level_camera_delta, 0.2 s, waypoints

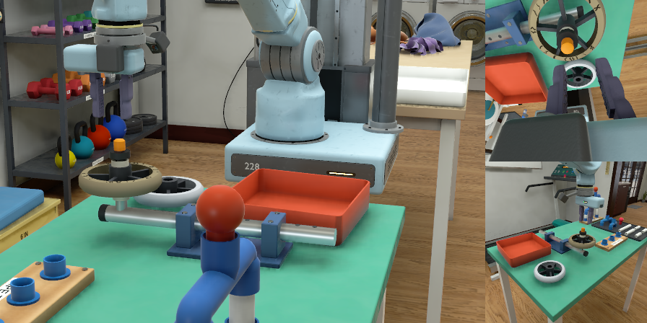R -166 227 1108, 0 100 0, -96 0 28, 31. Camera 1198, 0 26 97, 100 -1 0

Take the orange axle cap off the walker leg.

R504512496500500500495
